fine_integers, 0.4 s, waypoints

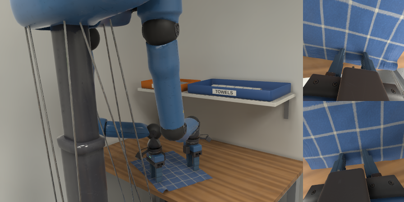R 450 -54 17, 0 0 -100, 34 94 0, 44. L 252 12 16, 0 0 -100, -34 -94 0, 43. Camera -565 -805 623, 69 69 -20, 70 -71 -5
45043,-5369,1677,5373,30953,33,4358,25208,1198,1637,30938,-5343,-8,4308

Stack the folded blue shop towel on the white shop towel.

45063,-5360,1408,5373,30951,33,3758,25230,1200,1195,30936,-5342,-4,3808
